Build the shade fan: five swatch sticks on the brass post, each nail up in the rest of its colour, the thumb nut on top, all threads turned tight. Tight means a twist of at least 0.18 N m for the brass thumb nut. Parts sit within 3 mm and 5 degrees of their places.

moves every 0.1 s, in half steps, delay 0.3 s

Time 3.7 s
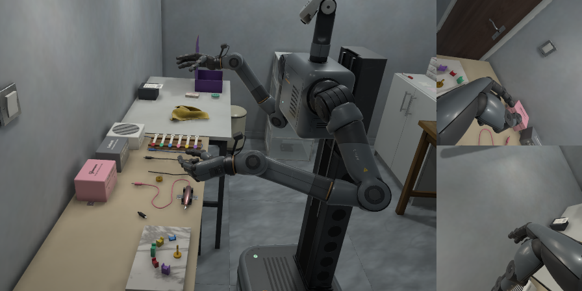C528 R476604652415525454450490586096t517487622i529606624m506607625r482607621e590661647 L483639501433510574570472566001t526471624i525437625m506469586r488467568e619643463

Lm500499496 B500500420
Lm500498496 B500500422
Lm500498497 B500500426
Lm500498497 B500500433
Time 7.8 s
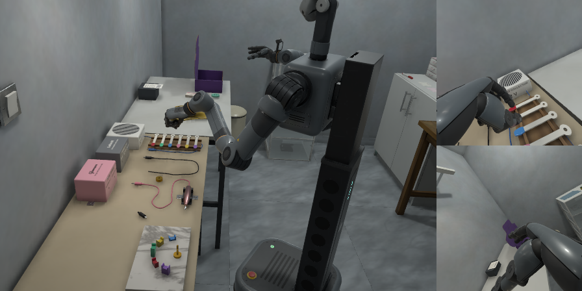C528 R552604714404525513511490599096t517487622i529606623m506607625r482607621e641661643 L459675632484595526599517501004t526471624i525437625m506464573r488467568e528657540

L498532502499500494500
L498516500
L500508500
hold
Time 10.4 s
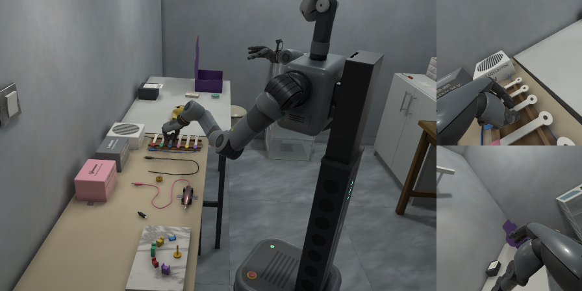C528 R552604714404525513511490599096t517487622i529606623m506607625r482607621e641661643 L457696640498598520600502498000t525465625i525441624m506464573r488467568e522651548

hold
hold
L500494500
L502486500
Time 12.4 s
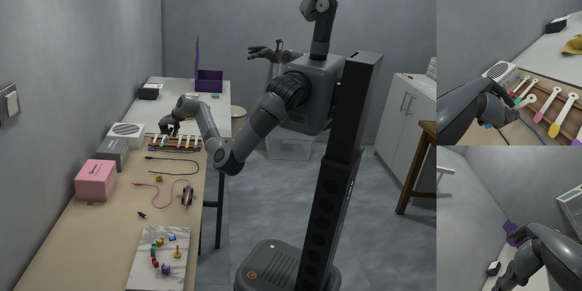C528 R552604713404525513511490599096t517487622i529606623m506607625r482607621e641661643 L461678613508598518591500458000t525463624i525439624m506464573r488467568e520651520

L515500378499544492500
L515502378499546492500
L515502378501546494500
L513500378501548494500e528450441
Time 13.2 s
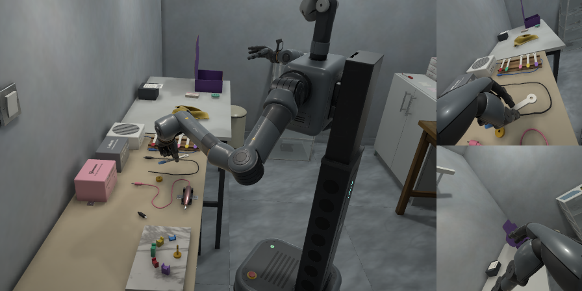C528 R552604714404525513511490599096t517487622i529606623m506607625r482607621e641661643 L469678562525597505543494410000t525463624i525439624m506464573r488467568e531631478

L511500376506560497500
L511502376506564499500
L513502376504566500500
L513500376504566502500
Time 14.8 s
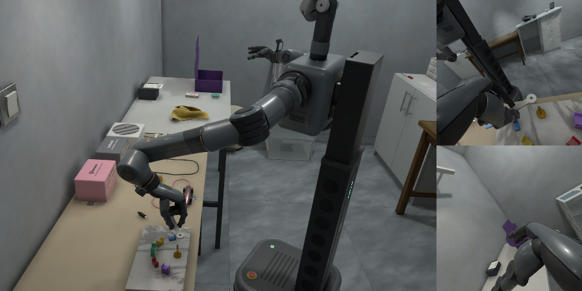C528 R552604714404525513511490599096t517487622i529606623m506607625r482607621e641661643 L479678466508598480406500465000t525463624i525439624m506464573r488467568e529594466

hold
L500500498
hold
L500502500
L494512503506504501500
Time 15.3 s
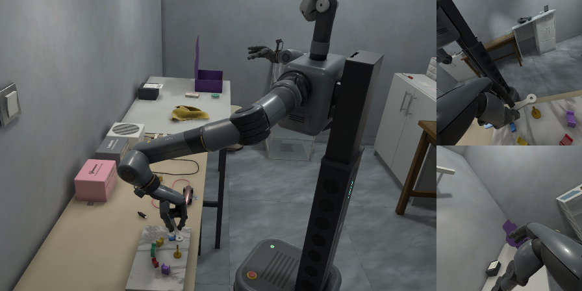C528 R552604714404525513511490599096t517487622i529606623m506607625r482607621e641661643 L479678464507598479405500468000t525463624i525439624m506464573r488467568e529593466

L488524503510506501500
L492526503
L500520502
L506514501
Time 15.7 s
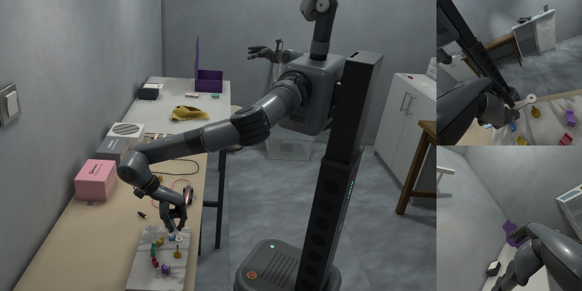C528 R552604714404525513511490599096t517487622i529606623m506607625r482607621e641661643 L479679464507598481405501469000t525463624i525439624m506464573r488467568e529595466

L508512503
L504510502
L498508500
hold
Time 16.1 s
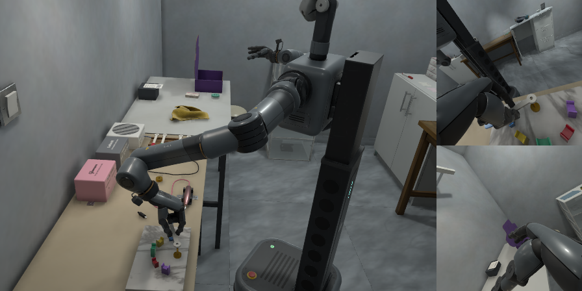C528 R552604714404525513511490599096t517487622i529606623m506607625r482607621e641661643 L478684465507598484405501470000t525463624i525439624m506464573r488467568e529599467

L500502498
hold
hold
hold
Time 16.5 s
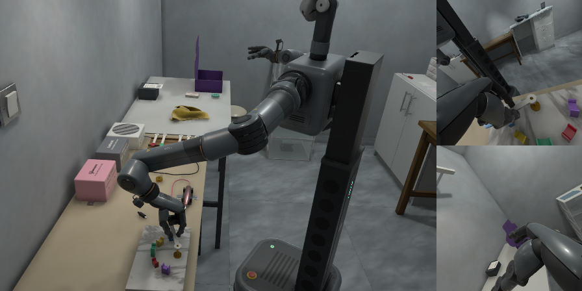C528 R552604714404525513511490599096t517487622i529606623m506607625r482607621e641661643 L478685465506598484405501470000t525463624i525439624m506464573r488467568e529600467

hold
L498510500
L498518500
L498524500
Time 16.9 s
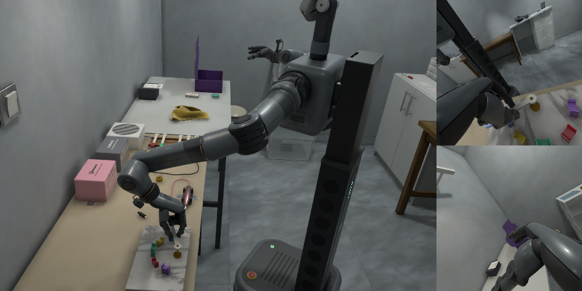C528 R552604714404525513511490599096t517487622i529606623m506607625r482607621e641661643 L479685465506598484405501470000t525463624i525439624m506464573r488467568e529601467

L498522500
L500518500
L500512500
hold
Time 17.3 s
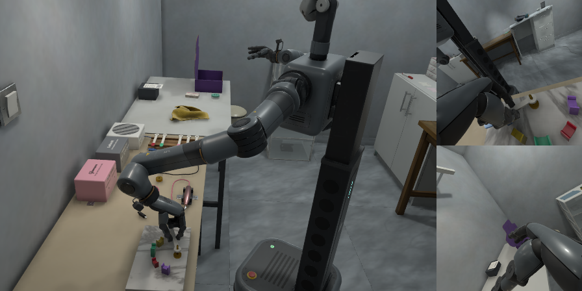C528 R552604714404525513511490599096t517487622i529606623m506607625r482607621e641661643 L478688465507598484405501470000t525463624i525439624m506464573r488467568e528604467

hold
hold
hold
Lt501504500i500498500
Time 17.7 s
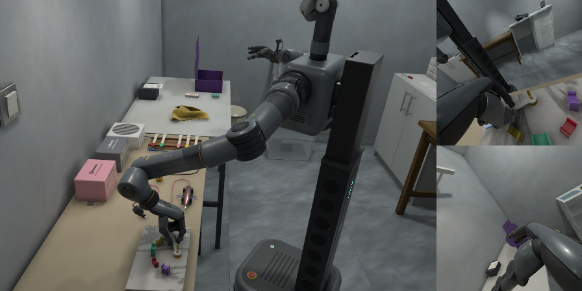C528 R552604714404525513511490599096t517487622i529606623m506607625r482607621e641661643 L478692465507598484405501470000t525463624i525439624m506464573r488467568e528606468

Lt503503499i500497500
hold
Lt502503499
Lt499505500i500501500
Lt498504501i500501500
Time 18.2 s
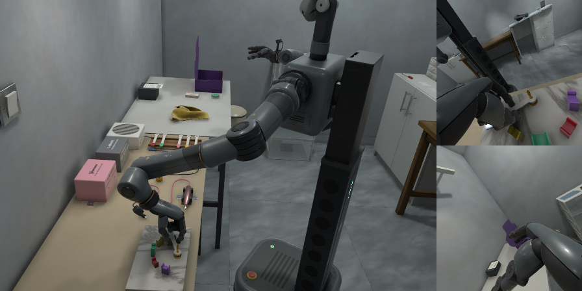C528 R552604714404525513511490599096t517487622i529606623m506607625r482607621e641661643 L478692465506598484405501470000t527465624i525437624m506464573r488467568e528606468

Lt498503501
hold
hold
L500486500
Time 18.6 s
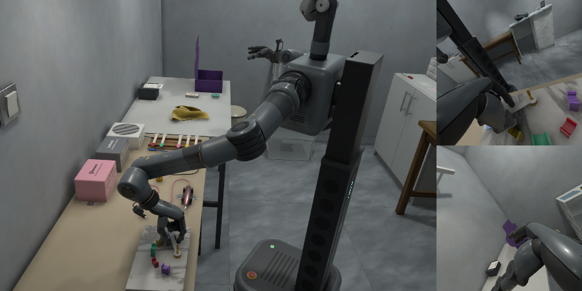C528 R552604714404525513511490599096t517487622i529606623m506607625r482607621e641661643 L478692465506598484405501470004t526470624i525437624m506464573r488467568e528606468

L500468504
L498448516500492500500
L492440535502480502500
L483454568502464504500
L476476599500452504500
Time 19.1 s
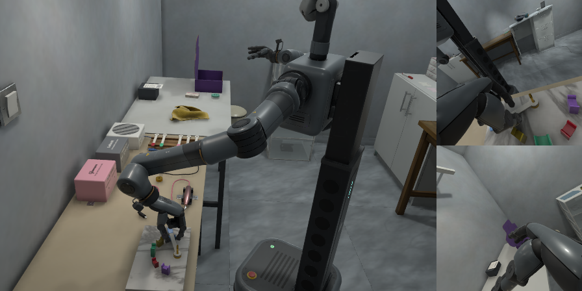C528 R552604713404525513511490599096t517487622i529606623m506607625r482607621e641661643 L478687465506598484405501470004t526471624i525437624m506464573r488467568e528603467

R500500500 L470490616501450506500e489508507
L469498620503450510500
L471500620505448513500
R500500500 L475500619506448515500
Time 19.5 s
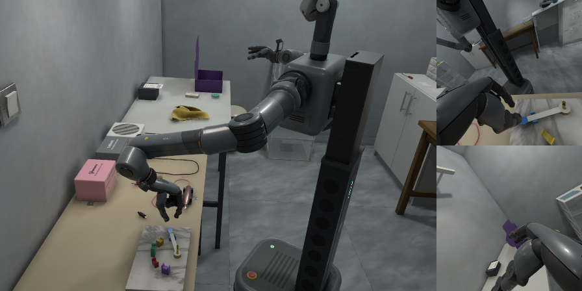C528 R552604714404525513511490599096t517487622i529606623m506607625r482607621e641661643 L474679482508599486417498444004t526471624i525437624m506464573r488467568e528599467

L474498617508448517500
R500500500 L472500618510448519500e506508497
L470502618512448517500e502508500
L471500620514448517500e500514502
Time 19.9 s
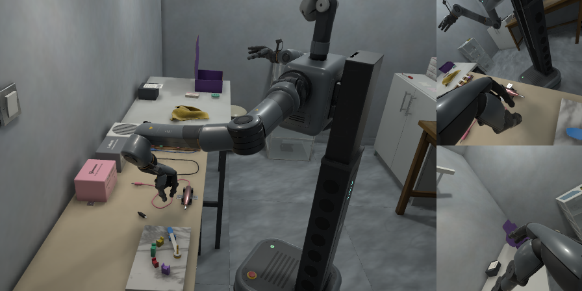C528 R552604714404525513511490599096t517487622i529606623m506607625r482607621e641661642 L469679504504599489440494421004t526471624i525437624m506464573r488467568e528601467

L472500618516448514500e496516504
L472500618517446510500e493516507
L472500618519446506500e480518516
L473500620519446504500e474526523
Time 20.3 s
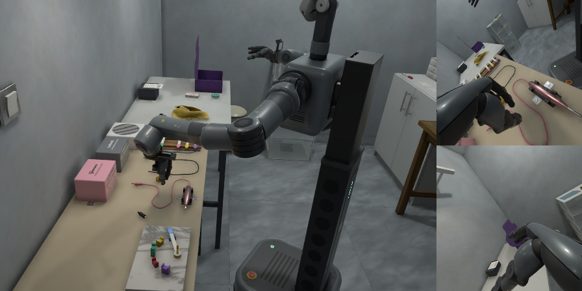C528 R552604714404525513511490599096t517487622i529606623m506607625r482607621e641661643 L461679533494600497480496402004t526471624i525437624m506464573r488467568e528603467

L473500622518446500500e473548531
L473500624518446496500e474576543
L473500624515446492500e477602563
L473498624513446489500e479612583
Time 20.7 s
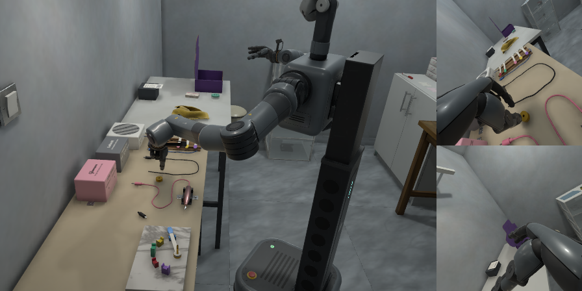C528 R552604713404525513511490599096t517487622i529606623m506607625r482607621e641661643 L456679555491599504515505401004t526471624i525437624m506464573r488467568e524607471

L473498624511446487500e481608601
L475500623507446487500
R502500502 L475500623505446487500
L473500624503446488500
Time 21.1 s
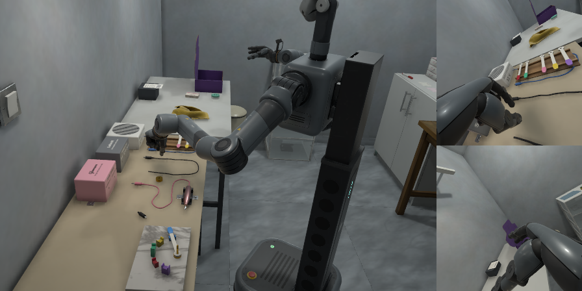C528 R552604713404525513511490599096t517487622i529606623m506607625r482607621e641661643 L449679584496599512557512419004t526471624i525437624m506464573r488467568e518626483

L475500623501446488500
R498500500 L475502623499446490500
L475508621497446492500
L478516617497448494500
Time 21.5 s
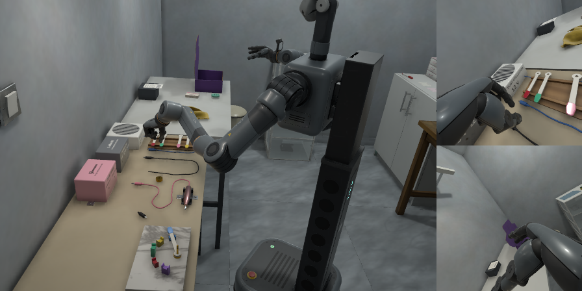C528 R552604714404525513511490599096t517487622i529606623m506607625r482607621e641661643 L445679607501599514582507444004t526471624i525437624m506464573r488467568e513642510

L484534592498456498500
L491550561498466500500
L495548531498478502500
L498534514498488502500
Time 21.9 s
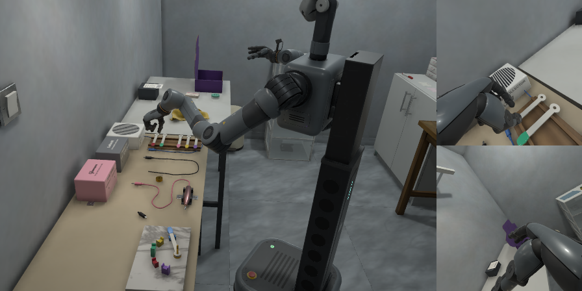C528 R552604714404525513511490599096t517487622i529606623m506607625r482607621e641661643 L439681635503599515599499484004t526471624i525437624m506464573r488467568e510642543

L500520504
L500508502
L500504500500500502500
hold
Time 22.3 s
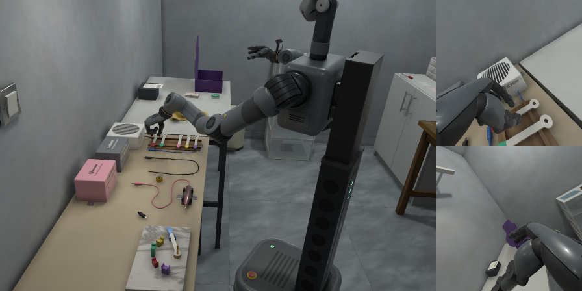C528 R552604714404525513511490599096t517487622i529606623m506607625r482607621e641661643 L438690641501599514600499499004t526471624i525437624m506464573r488467568e512639558

hold
hold
R502500500 L502506504498502502500
L503512506498502504500
L500516504
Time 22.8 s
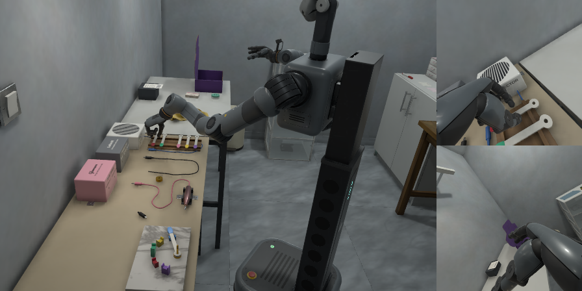C528 R552604714404525513511490599096t517487622i529606623m506607625r482607621e641661643 L437691641500599514600500499004t526471624i525437624m506464573r488467568e513640558

L498518500
L500514500
L500508498
hold
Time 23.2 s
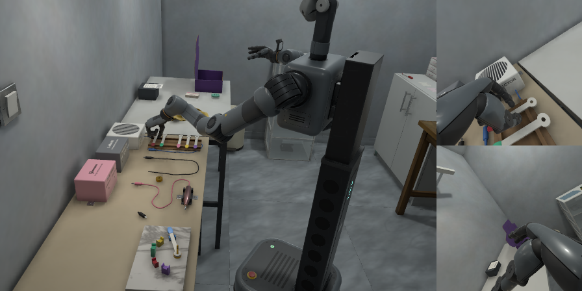C528 R552604714404525513511490599096t517487622i529606623m506607625r482607621e641661643 L438693641498599513600502498004t526471624i525437624m506464573r488467568e513640559

L500500500
R498500498 L500500500
hold
hold
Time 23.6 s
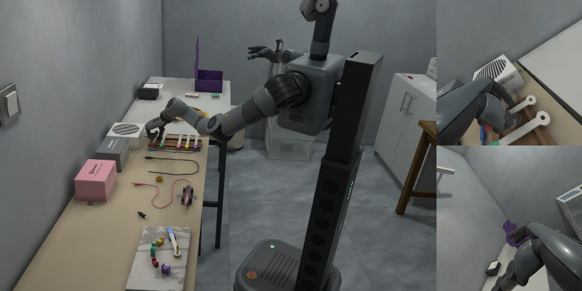C528 R552604714404525513511490599096t517487622i529606623m506607625r482607621e641661643 L437695641498599513600502498004t526471624i525437624m506464573r488467568e514640559

Lt499496501i500503500
Li500504499
Lt499495500i500505499
Lt500494499i500505498
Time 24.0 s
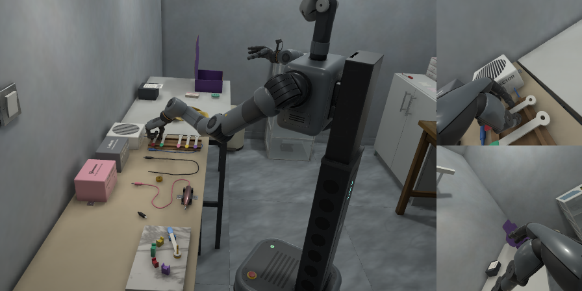C528 R552604714404525513511490599096t517487622i529606623m506607625r482607621e641661643 L437695641498599513600502498004t526471624i525437624m506464573r488467568e514640559

Lt500493499
Lt501490498i500504499
Lt501490498
Lt501490498
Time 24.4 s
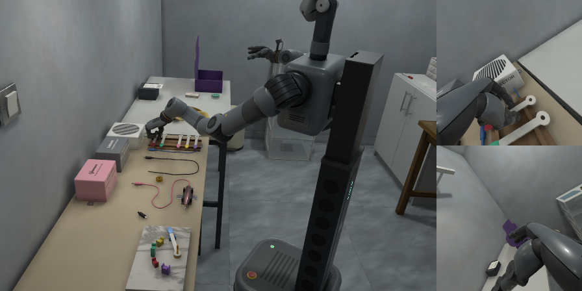C528 R552604714404525513511490599096t517487622i529606623m506607625r482607621e641661643 L437695641498599513600502498000t525467625i525441624m506464573r488467568e514640559

hold
Lt500494498
hold
hold
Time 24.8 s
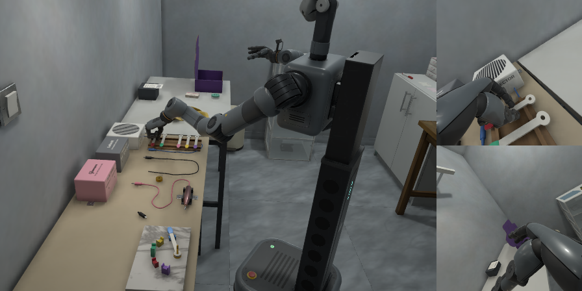C528 R552604714404525513511490599096t517487622i529606623m506607625r482607621e641661643 L437695641498599513600502498000t525464625i525439624m506464573r488467568e514640559

L500494498
L500486498
L500478500
L500474500e489494493
